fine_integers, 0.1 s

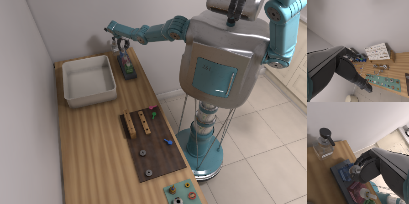R -153 -754 125, 18 -6 -98, -93 33 -19, 27, tips 16 26 124, 23 68 125, 6 69 125. L 415 60 867, 19 0 -98, -98 0 -19, 96, tips 15 12 123, 21 -106 124, 4 -106 125. Base. Camera 1007 134 1133, -59 -31 -75, -47 88 0
-15279,-75440,12516,-17431,24724,-2345,2729,1596,2598,12388,2340,6767,12471,605,6888,12545,41534,6035,86683,-21244,21225,-1999,9600,1519,1196,12311,2119,-10566,12424,410,-10620,12529,0,0,0

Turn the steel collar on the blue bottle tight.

-15275,-75396,12410,-17443,24703,-2324,1297,1596,3098,12288,2340,6567,12471,605,6588,12445,41524,6009,86687,-21240,21223,-1996,9600,1520,1196,12311,2119,-10566,12424,410,-10620,12529,1,-2,0
